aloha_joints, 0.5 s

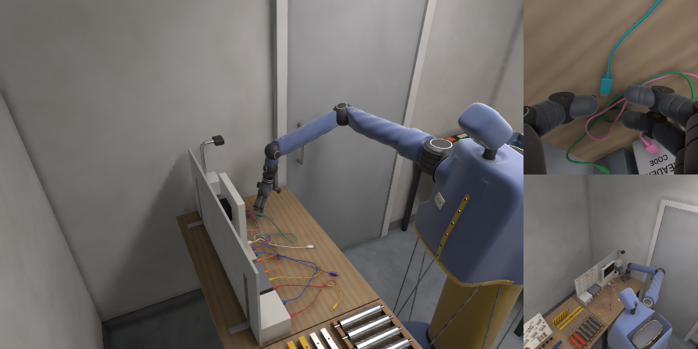R joints 90 70 -104 91 -64 -7 49, 770 -645 67, 21 -3 -98, 47 88 8, 26, tips 0 -25 159, 15 24 160, -15 23 160. Torso joints 739. Base. Camera 1004 971 1389, -12 -82 -56, -99 17 -3
[1.562, 1.220, -1.823, 1.581, -1.118, -0.113, 0.853, 0.17, 0.000, -0.025, 0.159, 0.015, 0.024, 0.160, -0.015, 0.023, 0.160, 0.739, 0.000, 0.000, 0.000]

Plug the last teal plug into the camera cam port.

[1.495, 1.196, -1.855, 1.541, -1.014, -0.124, 0.825, 0.17, 0.000, -0.026, 0.159, 0.015, 0.023, 0.160, -0.015, 0.024, 0.160, 0.738, 0.000, 0.000, 0.000]
